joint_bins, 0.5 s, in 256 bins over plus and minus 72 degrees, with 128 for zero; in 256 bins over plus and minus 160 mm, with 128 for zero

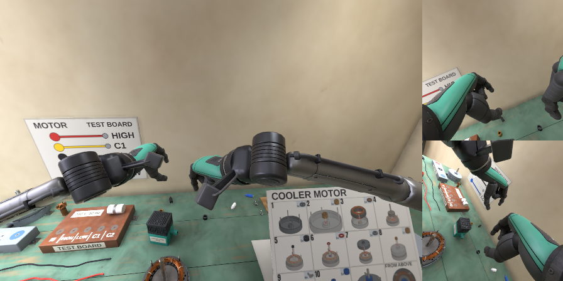R joints 90 49 -72 130 57 -66 46, 446 -15 1098, 26 11 -96, 75 60 27, 17, tips 15 24 125, 15 70 126, 6 43 73, -10 40 66, -21 39 60. L joints 71 56 -59 129 30 -64 77, 536 92 1119, 47 -33 -82, -87 -2 -49, 27, tips 15 -19 125, 15 -78 126, 6 -44 74, -10 -40 66, -22 -39 60. Torso joints 273. Base. Camera 137 -8 1365, 92 -9 -37, -9 -100 1

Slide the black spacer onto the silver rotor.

134 144 140 129 122 124 140 46 128 128 128 128 128 128 128 128 128 128 128 128 128 128 128 111 94 115 110 90 93 176 11 128 119 127 129 138 126 128 128 126 128 127 127 128 128 127 128 128 128 128
